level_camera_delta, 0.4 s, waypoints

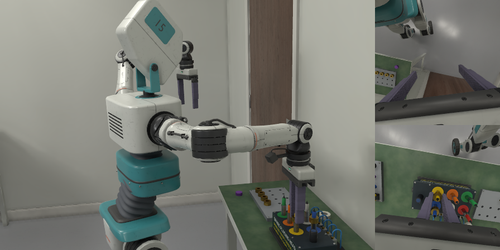R 296 535 1014, 0 100 0, -11 0 99, 26. L -12 309 1732, 0 100 0, -46 0 89, 128. Base. Camera 652, -1 23 97, 100 5 0

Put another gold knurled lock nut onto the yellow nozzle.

R500503500500567500494 L500500500 B500500500
